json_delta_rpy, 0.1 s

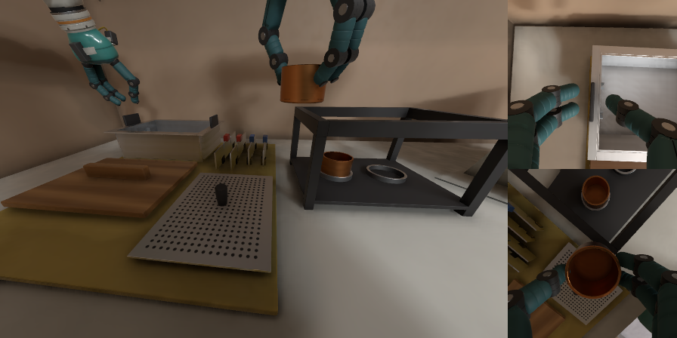R 416 -122 197, 8 -16 -98, -88 -48 0, 48, tips 0 -33 145, 12 32 146, -12 32 146. L 747 233 154, 41 -12 -91, -30 -96 0, 28, tips 0 23 145, 12 -22 146, -12 -22 146. Base. Camera 191 -17 177, 89 -17 -43, -19 -98 0

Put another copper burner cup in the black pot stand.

{"right": {"position": {"x": 2.1, "y": -18.8, "z": -0.2}, "rotation": {"roll": 0.1, "pitch": 0.0, "yaw": -4.0}, "grip": 0.26}, "left": {"grip": 0.23}}
